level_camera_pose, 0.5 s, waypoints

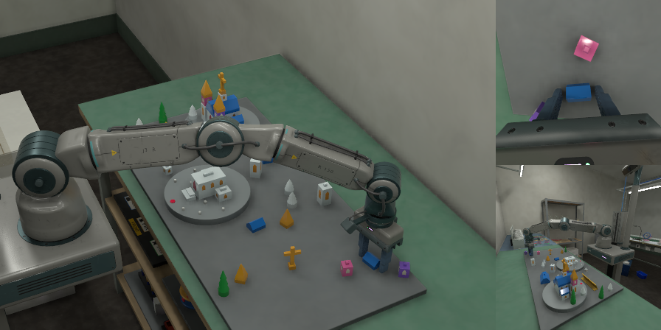R 285 1203 1219, 0 100 0, -61 0 79, 55. Base. Camera 2052, 0 61 79, 100 0 0
R571801555500600500439500579055 B500500500

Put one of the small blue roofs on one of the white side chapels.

R571801555500600500439500579027
